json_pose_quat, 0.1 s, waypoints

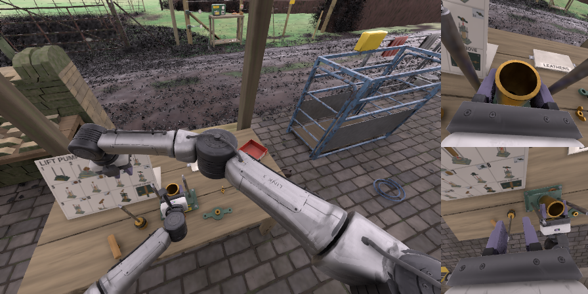R 675 2 1061, 13 -6 -99, -40 -92 0, 31. L 591 -105 883, 88 -37 -31, -39 -92 0, 58. Base. Camera 219 -53 1520, 50 -45 -74, -66 -75 0
{"right": {"position": [0.675, 0.002, 1.061], "rotation": [0.016, 0.976, -0.203, 0.072], "gripper": 0.031}, "left": {"position": [0.591, -0.105, 0.883], "rotation": [0.116, 0.794, -0.161, 0.574], "gripper": 0.058}, "base": [0.000, 0.000, 0.000]}

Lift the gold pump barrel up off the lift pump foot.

{"right": {"position": [0.675, 0.003, 1.061], "rotation": [0.018, 0.975, -0.206, 0.079]}, "left": {"rotation": [0.118, 0.793, -0.168, 0.573], "gripper": 0.019}}
